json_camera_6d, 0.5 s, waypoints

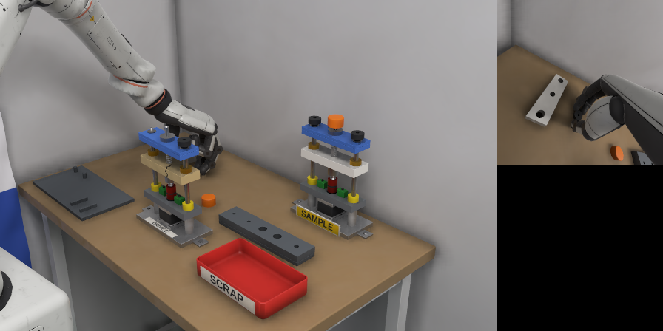R -137 5 1482, 1 91 42, 87 -21 44, 23, tips 20 46 176, 34 89 178, 9 91 178, -15 61 80, -31 59 73. Base. Camera 651, -1 -91 -42
{"arm": {"position": [-0.137, 0.005, 1.482], "rotation": [-0.485, -0.363, 0.796, 0.875, -0.212, 0.436], "gripper": 0.023, "thumb": [0.020, 0.046, 0.176], "index": [0.034, 0.089, 0.178], "middle": [0.009, 0.091, 0.178], "ring": [-0.015, 0.061, 0.080], "little": [-0.031, 0.059, 0.073]}, "base": [0.000, 0.000, 0.000]}

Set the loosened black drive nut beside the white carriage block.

{"arm": {"position": [-0.138, -0.008, 1.476], "rotation": [-0.485, -0.363, 0.796, 0.875, -0.211, 0.436], "gripper": 0.030, "thumb": [0.021, 0.045, 0.175], "index": [0.034, 0.092, 0.178], "middle": [0.009, 0.092, 0.177], "ring": [-0.014, 0.057, 0.092], "little": [-0.030, 0.055, 0.085]}, "base": [0.000, 0.000, 0.000]}
